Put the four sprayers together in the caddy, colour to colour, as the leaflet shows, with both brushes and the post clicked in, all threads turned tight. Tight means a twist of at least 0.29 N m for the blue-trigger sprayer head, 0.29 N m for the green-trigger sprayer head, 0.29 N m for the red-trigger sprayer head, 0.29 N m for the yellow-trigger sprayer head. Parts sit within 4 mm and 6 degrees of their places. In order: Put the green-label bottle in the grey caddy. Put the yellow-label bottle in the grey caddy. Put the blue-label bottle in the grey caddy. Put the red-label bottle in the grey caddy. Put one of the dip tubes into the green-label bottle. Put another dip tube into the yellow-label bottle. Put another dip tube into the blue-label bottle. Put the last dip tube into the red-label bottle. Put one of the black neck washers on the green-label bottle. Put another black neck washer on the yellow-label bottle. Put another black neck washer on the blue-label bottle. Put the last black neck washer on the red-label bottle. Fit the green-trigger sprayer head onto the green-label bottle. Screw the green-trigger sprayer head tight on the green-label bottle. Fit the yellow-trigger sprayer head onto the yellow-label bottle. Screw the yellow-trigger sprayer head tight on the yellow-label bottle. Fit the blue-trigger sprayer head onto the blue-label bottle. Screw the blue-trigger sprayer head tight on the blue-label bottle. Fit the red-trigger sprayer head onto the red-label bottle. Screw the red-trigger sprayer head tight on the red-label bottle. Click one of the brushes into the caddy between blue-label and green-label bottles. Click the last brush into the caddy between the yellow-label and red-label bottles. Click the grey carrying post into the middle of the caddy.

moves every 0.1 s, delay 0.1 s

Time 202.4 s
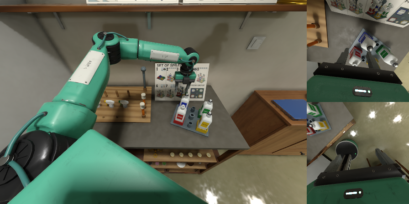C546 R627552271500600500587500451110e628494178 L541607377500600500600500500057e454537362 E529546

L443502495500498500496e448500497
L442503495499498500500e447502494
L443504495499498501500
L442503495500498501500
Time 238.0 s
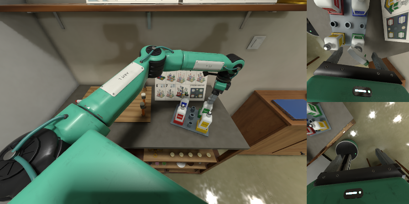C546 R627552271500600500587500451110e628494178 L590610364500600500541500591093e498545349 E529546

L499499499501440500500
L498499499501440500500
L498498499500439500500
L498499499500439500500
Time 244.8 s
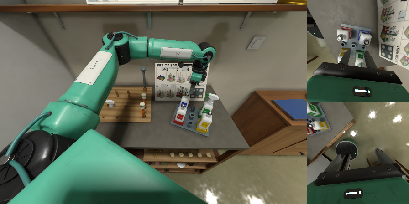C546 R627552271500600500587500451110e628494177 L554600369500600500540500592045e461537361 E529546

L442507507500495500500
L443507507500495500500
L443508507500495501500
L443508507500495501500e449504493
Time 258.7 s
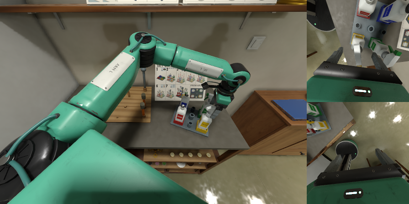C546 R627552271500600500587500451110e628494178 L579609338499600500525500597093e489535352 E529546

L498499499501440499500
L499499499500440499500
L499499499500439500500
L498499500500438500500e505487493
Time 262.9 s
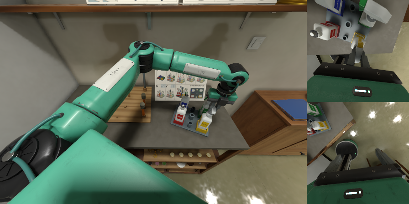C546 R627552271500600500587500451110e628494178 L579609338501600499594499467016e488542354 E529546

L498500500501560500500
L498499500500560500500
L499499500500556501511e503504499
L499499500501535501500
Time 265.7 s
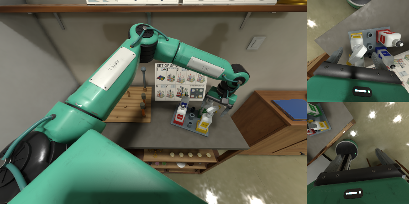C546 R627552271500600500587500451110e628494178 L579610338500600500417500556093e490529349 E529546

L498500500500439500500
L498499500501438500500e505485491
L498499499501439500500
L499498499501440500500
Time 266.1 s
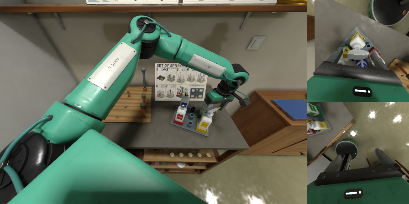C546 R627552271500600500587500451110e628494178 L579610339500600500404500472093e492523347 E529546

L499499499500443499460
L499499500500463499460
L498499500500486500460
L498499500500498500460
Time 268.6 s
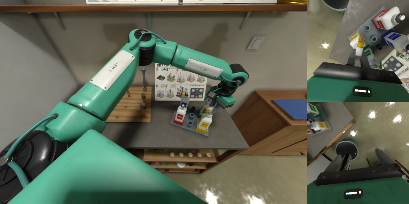C546 R627552271500600500587500451110e628494178 L579610338501600500480501598016e489533351 E529546

L497500500501561502500
L497500500501561502500
L497500501501561501500e502508501
L497499501501560501500
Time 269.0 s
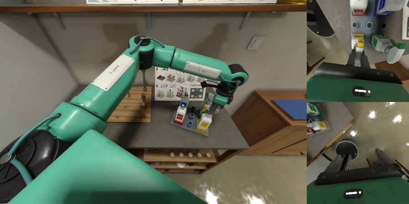C546 R627552271500600500587500451110e628494178 L579610338501600499563500578016e488538353 E529546

L498500501501560501500
L498500500501561502500
L498500500501561501500
L498500500501561501500e501505500
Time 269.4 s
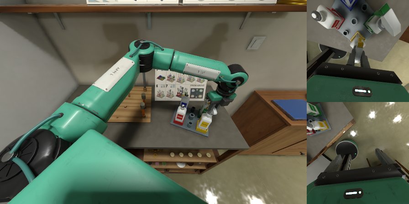C546 R627552271500600500587500451110e628494178 L579610338501600499600499502016e488542354 E529546

L498499500501560501500
L498499500500561501500
L498499500500561500500
L498500500500560500500
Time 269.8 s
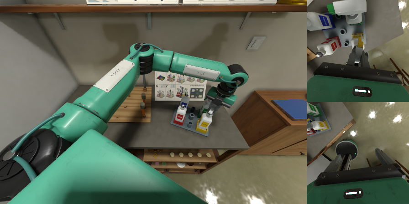C546 R627552271500600500587500451110e628494178 L579610338500600500566499425016e488544354 E529546

L499500500500557500511
L499499500501537500500
L499499499501515500500
hold
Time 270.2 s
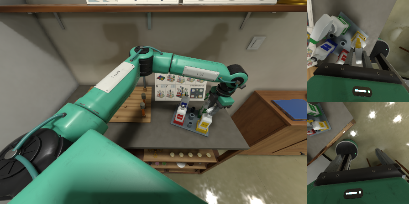C546 R627552271500600500587500451110e628494178 L579610338500600500508500400027e488547355 E529546

L498499499500496500540e501497499
L498499500500475500540e503494498
L498499500500453500540
L499499499500441500526
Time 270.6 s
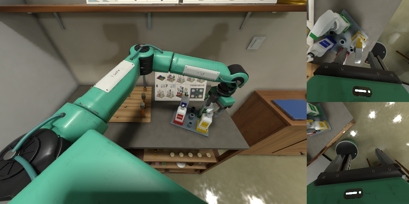C546 R627552271500600500587500451110e628494178 L579610339500600500529500404069e488545354 E529546

L499499499500440499500
L499499500501440499500
L498499500501440500500
L498499499500440500500
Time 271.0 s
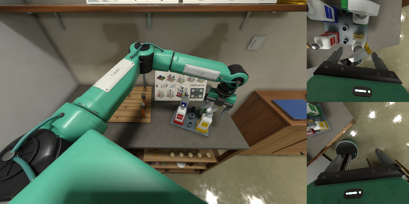C546 R627552271500600500587500451110e628494178 L579610339500600500592500461093e488543354 E529546

L498499499500440499500e502492498
L498499500500439499500
L499499499500440500500
L499499499500439500500
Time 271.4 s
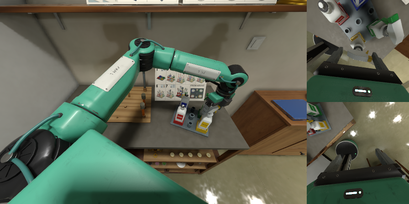C546 R627553271500600500587500451110e628494178 L579611338500600500589500545093e488540353 E529546

L499499500501439500500
L498499500501439500500e502489496
L498499500501440499500
L498498499501439499500
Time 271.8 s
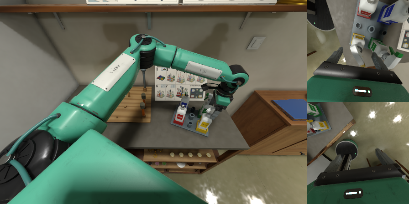C546 R627552271500600500587500451110e628494178 L579610338499600500523500597093e489537352 E529546

L498499499500440500500
L499499499500440500500
L499499500501440500500
L499499500501440499500
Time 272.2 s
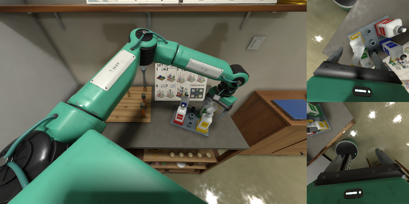C546 R627552271500600500587500451110e628494178 L579610338500600500440500580093e490533351 E529546

L498499500501440499500e504487494
L498499499500439500500
L498498499500439500500
L498499499500440500500
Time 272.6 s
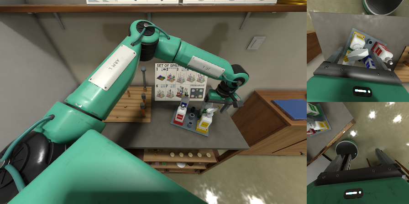C546 R627552271500600500587500451110e628494178 L579610338500600500400500505093e491527348 E529546

L499499500501439500500
L499499500501440500500
L499499500501443500460e507485489
L498499499500464500460
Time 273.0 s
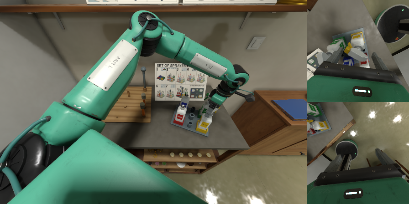C546 R627552271500600500587500451110e628494178 L579610338500600500431500427093e493521345 E529546

L498499499500485499460
L498499500500498499460
L498499500500500500460
L499499500500501500468
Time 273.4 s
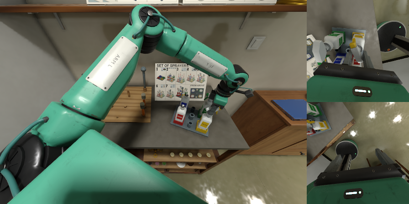C546 R627552271500600500587500451110e628494178 L579610339500600500450500414022e493518344 E529546

L499499499
hold
hold
hold
L499499500500524500500
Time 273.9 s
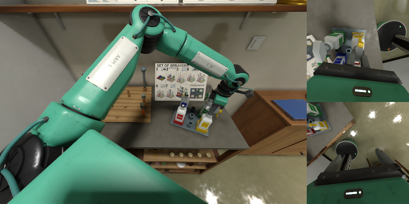C546 R627552271500600500587500451110e628494178 L579610338500600500449500414016e493518343 E529546

L499499500499548500500
L498500500499559500500
L498500499499560500500
L498499499499560500500
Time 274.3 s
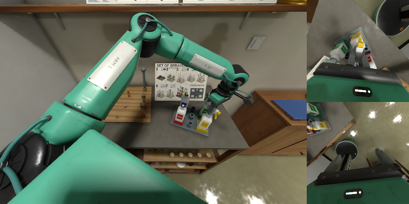C546 R627552271500600500587500451110e628494178 L579610339500600500407500462016e492523346 E529546

L498499499499561501500
L498500499499560501500e500514505
L497500499499561501500
L497499499499561501500
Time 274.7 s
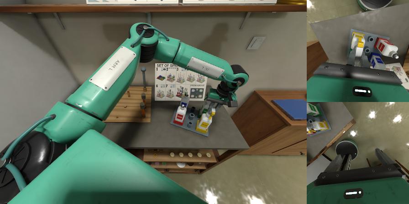C546 R627552271500600500587500451110e628494178 L579611339500600500411500546016e490529349 E529546

L497499499499561501500
L497500499500561501500
L497500500500560502500
L497500500500559502500e503510501
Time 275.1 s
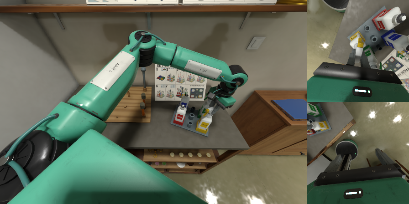C546 R627552271500600500587500451110e628494178 L579611338501600500478500598016e489534352 E529546

L497499501500557502500
L497499501501537502500
hold
L497499500501504501500
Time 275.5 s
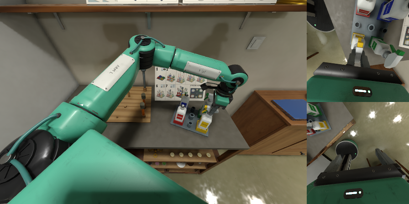C546 R627552271500600500587500451110e628494178 L579611338501600500540500592016e488538353 E529546

hold
L497499500501503501500
L497499501501507501500
L497499501500510501500
L497499501500509501500
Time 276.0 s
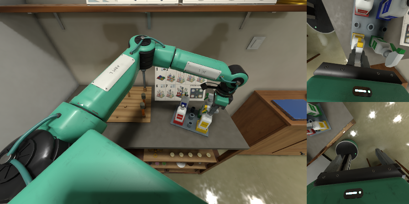C546 R627552271500600500587500451110e628494178 L579611338501600500544500590016e488538353 E529546

hold
hold
L497499500501503501527
hold
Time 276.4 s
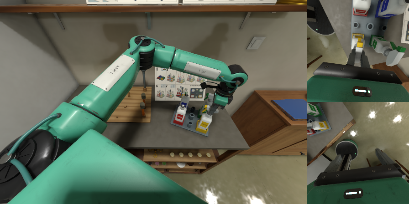C546 R627552271500600500587500451110e628494178 L579611338501600499548500588019e488538353 E529546

hold
hold
hold
hold
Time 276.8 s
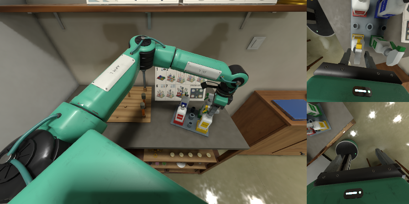C546 R627552271500600500587500451110e628494178 L579611338500600500550500587044e489538353 E529546

hold
L499480500
L495463500
L478462504500498499500
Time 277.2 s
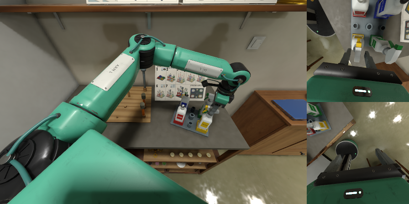C546 R627552271500600500587500451110e628494178 L579606338500600500550500587044e489537352 E529546

L459476509500497500500
L446489514500496500500e452491514
L442498515500496500500e448494513
L441505515500496500500e445500512
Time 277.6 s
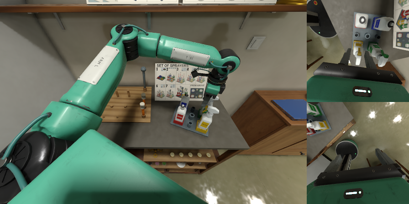C546 R627552271500600500587500451110e628494178 L563597343500600501546499589044e474530356 E529546

L442507514500496501500e446503509
L443509514499495501500e446505506
L443509514499495500500
L441509514500496500500
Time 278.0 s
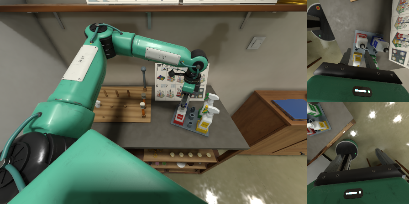C546 R627552271500600500587501451110e628494178 L539600349500600500540500592044e451530360 E529546

L441509514500496501500
L442509514500496501500e446509494
L443509514500496501500e446508490
L444508514500496500500e447511487
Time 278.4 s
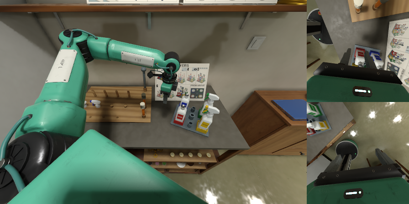C546 R627552271500600500587500451110e629494178 L516604355500600500535500594044e427534359 E529546

L442509514500495500500e445514483
L442509514500495500500e447514480
L443509513500496501500
L444508513500496501500
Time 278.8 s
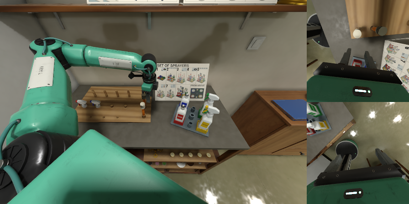C546 R628552271500600500587500451110e629494178 L492609361501600500529500596044e403539352 E529546

L443509513500496501500
L443509514500495500500
L444509514500495500500
L443509514500496500500
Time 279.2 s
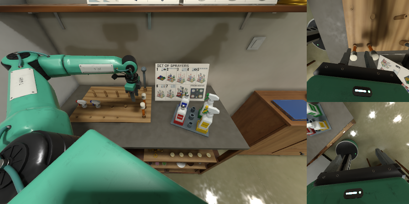C546 R628552271500600500587500451110e629494178 L469613367501600500523500597044e383547340 E529546

L444509513500496501500
L443509513500496501500
L443509514500496501500
L444509514500495500500
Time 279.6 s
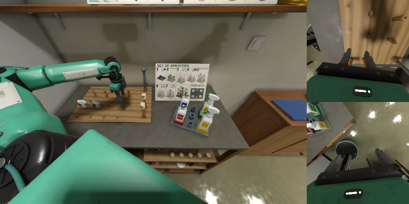C546 R628552271500600500587500451110e629494178 L445617373500600500517500599044e369555326 E529546

L445509513500495500500
L444508513501496500500e485512472
L444508513501496500500e487512474
L444509513500496501500e490511479
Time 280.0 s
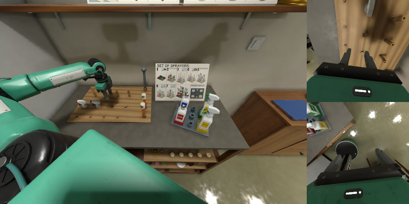C546 R628552271500600500587500451110e629494178 L422621379501600500511500599044e360560313 E529546

L445509513500496501500e492510482
L448509512500496500500
L453508511500496500500
L461511509500497501500
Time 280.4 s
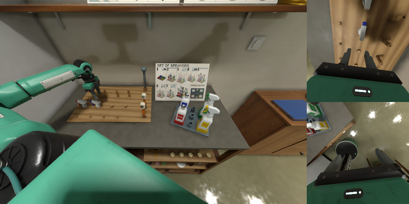C546 R628552271500600500587500451110e629494178 L400625385501600500505500600044e356564304 E529546

L469514508501497501500
L483513504
L494509500
L500504499
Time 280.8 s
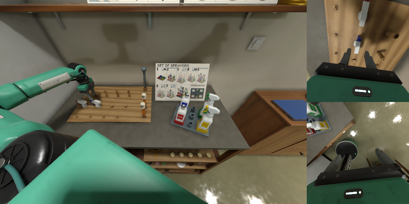C546 R628552271500600500587500451110e629494178 L389630388500600500501500600044e355564302 E529546

L501501499
hold
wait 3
L501499498
L502499498
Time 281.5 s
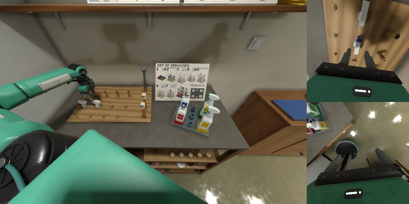C546 R628552271500600500587500451110e629494178 L389631388500600500502500600044e355564303 E529546

L502498498
hold
hold
hold
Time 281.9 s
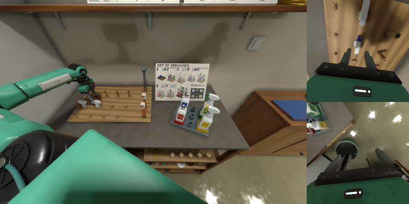C546 R628552271500600500587500451110e629494178 L389631388500600500502500600044e355564303 E529546

L501516498
L502531498e503501506
L501535498
L501526499
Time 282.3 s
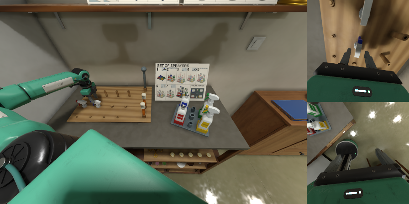C546 R628552271500600500587500451110e629494178 L390640388500600500501500600044e356564304 E529546

L500515498
L500505498
hold
hold
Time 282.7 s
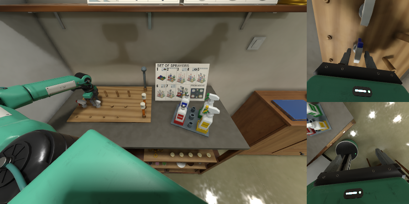C546 R628552271500600500587500451110e629494178 L390646388500600500502500600044e356564305 E529546

L501498499500500500460
L501498499500500500460
L500498499500500500460
L500499499500500500478
